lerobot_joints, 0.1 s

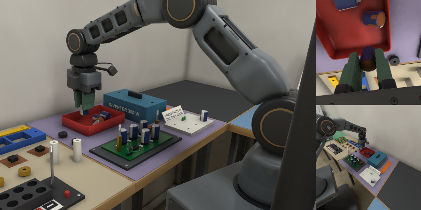R joints -22 42 73 0 64 95, 574 212 92, 0 0 -100, -95 -30 0, 23. Torso joints 421. Base. Camera -208 537 378, 75 -58 -32, -59 -80 7
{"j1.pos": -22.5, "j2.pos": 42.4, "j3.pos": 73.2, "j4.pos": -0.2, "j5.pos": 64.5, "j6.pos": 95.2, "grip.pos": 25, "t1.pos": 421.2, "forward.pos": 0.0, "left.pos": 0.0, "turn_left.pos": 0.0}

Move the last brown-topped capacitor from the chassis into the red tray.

{"j1.pos": -22.2, "j2.pos": 43.1, "j3.pos": 73.7, "j4.pos": -0.2, "j5.pos": 63.3, "j6.pos": 94.9, "grip.pos": 0, "t1.pos": 421.2, "forward.pos": 0.0, "left.pos": 0.0, "turn_left.pos": 0.0}
